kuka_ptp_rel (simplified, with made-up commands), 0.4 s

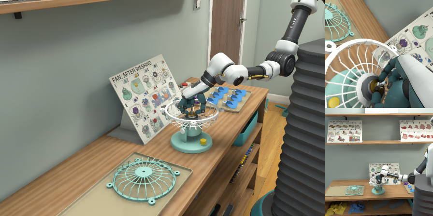R joints 24 -1 75 -25 -69 42, 570 -283 125, 2 0 -100, 78 -62 2, 14, tips 17 26 107, 17 66 109, 6 45 64, -10 42 57, -22 41 52. Torso joints 455. Base. Camera 1295 485 627, -55 -73 -41, -79 61 -2

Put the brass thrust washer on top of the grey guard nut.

PTP_REL {A1 -0.09, A2 0.02, A3 -0.67, A4 -0.11, A5 0.69, A6 0.34}
GRIP(0.0)
